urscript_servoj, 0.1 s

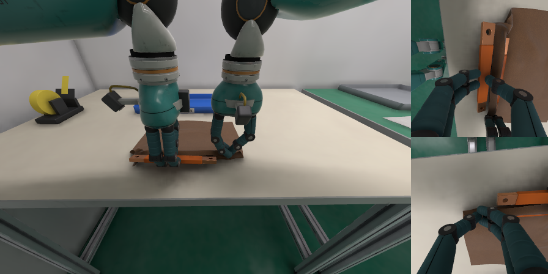R joints 93 42 -87 101 84 -74 -9, 436 -55 29, 0 0 -100, 2 100 0, 0, tips 0 -4 146, 12 4 146, -12 5 147. L joints 74 40 -64 111 -110 95 82, 400 68 37, 2 1 -100, 100 -1 2, 7, tips 0 18 144, 12 -6 144, -12 -6 144. Torso joints 461. Base. Head 0 34. Camera 195 0 226, 83 0 -56, 0 -100 0
servoj([1.6268, 0.7244, -1.5152, 1.7612, 1.4606, -1.2917, -0.1580]) # right
rq_move(255) # right
set_thumb([0.000, -0.004, 0.146]) # right
set_index([0.012, 0.004, 0.146]) # right
set_middle([-0.012, 0.005, 0.147]) # right
servoj([1.2997, 0.7020, -1.1203, 1.9306, -1.9178, 1.6553, 1.4229]) # left
rq_move(241) # left
set_thumb([0.000, 0.018, 0.144]) # left
set_index([0.012, -0.006, 0.144]) # left
set_middle([-0.012, -0.006, 0.144]) # left
set_torso([0.461])
set_base([0.000, 0.000, 0.0000])
set_head([0.0009, 0.5997])

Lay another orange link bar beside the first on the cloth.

servoj([1.6255, 0.7284, -1.5153, 1.7644, 1.4598, -1.2913, -0.1588]) # right
set_thumb([0.000, 0.001, 0.140]) # right
set_index([0.012, 0.001, 0.143]) # right
set_middle([-0.012, 0.000, 0.143]) # right
servoj([1.2964, 0.7162, -1.1405, 2.0110, -2.0150, 1.6516, 1.4943]) # left
rq_move(255) # left
set_thumb([0.000, 0.006, 0.139]) # left
set_index([0.012, 0.000, 0.141]) # left
set_middle([-0.012, 0.001, 0.141]) # left
set_base([0.000, 0.000, -0.0002])
